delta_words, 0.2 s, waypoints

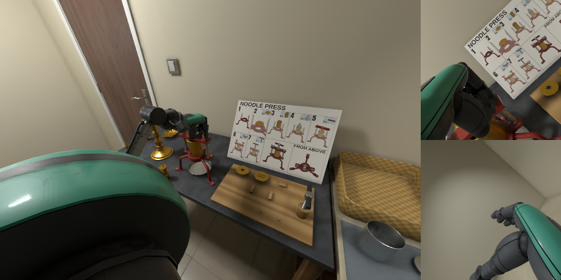R 545 143 -231, 12 -11 99, 97 -21 -14, 96, tips 15 -12 123, 21 106 124, 4 106 125, -13 107 122, -28 104 102. L -46 303 499, 24 94 23, -68 33 -65, 0, tips 21 -44 80, 17 -51 125, 6 -43 75, -10 -40 66, -22 -39 60. Base. Head 52 29. Camera 519, -4 54 84, 100 8 0

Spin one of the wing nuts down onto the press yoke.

R right 0 L left 21 down 1 away 16 tipaway 0t500500500i500502500m500500500r500500500l500500500 B500500500
